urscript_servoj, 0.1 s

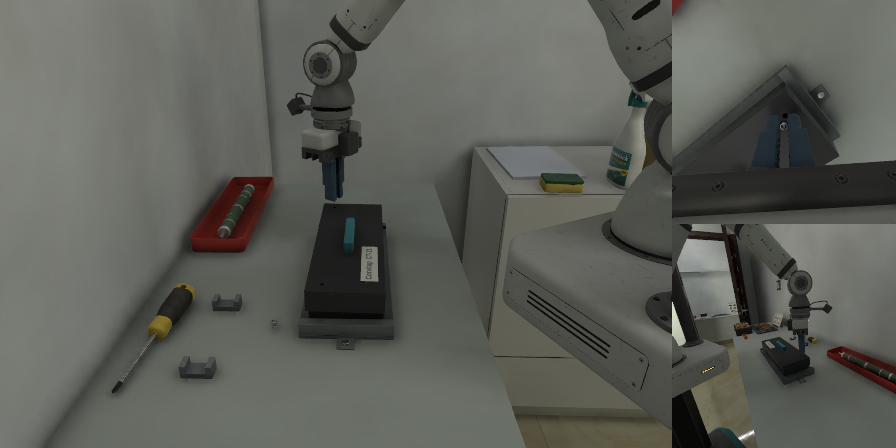R joints -43 32 107 0 41 -167, 437 350 99, 0 0 -100, 49 -87 0, 8. Torso joints 549. Base. Camera -323 661 422, 84 -35 -43, -39 -92 -2
servoj([-0.7475, 0.5598, 1.8712, 0.0043, 0.7117, -2.9124])
rq_move(237)
set_torso([0.549])
set_base([0.000, 0.000, 0.0000])

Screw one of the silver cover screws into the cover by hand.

servoj([-0.7471, 0.5655, 1.8730, 0.0044, 0.7047, -2.9120])
rq_move(254)
